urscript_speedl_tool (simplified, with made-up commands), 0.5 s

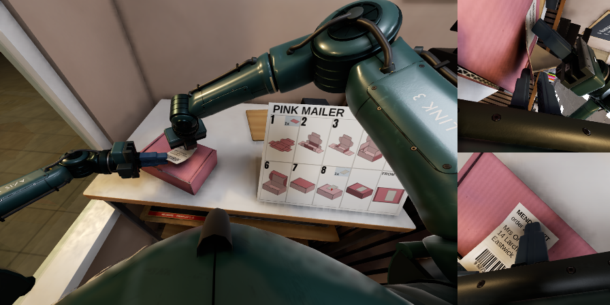R -147 376 386, -22 90 38, 87 1 49, 0. L -204 359 312, 94 20 26, 19 -98 7, 12. Base. Head -4 47. Camera 467, 0 73 69, 100 0 0

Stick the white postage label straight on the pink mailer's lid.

right: speedl(in_tool([0.004, -0.002, -0.006, 0.00, 0.00, 0.00]), a=5)
right: rq_move(255)
left: speedl(in_tool([-0.003, 0.003, -0.104, 0.00, 0.01, 0.00]), a=5)
left: rq_move(139)
set_base([0.000, 0.000, 0.000])
set_head([0.00, 0.00])
